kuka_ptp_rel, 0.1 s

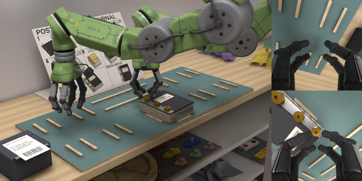R joints -31 9 19 77 132 132 119, 459 31 74, 0 0 -100, 73 69 0, 23, tips 19 -20 148, 18 19 146, -18 10 144, -18 -10 144. L joints 18 -16 71 43 42 -121 -48, 481 330 109, 0 0 -100, -32 95 0, 32, tips 18 24 147, 18 -24 146, -18 -24 147, -18 24 146. Torso joints 776. Base. Camera -496 939 626, 69 -62 -38, -67 -74 -2

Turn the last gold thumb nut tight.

R: PTP_REL {A1 -0.24, A2 0.15, A3 0.89, A4 -1.43, A5 0.39, A6 -0.56, A7 -11.08}
R: GRIP(27.9)
R: SET_middle({middle_x 0.0, middle_y 2.3, middle_z 0.6})
R: SET_ring({ring_x 0.0, ring_y -1.7, ring_z 0.6})
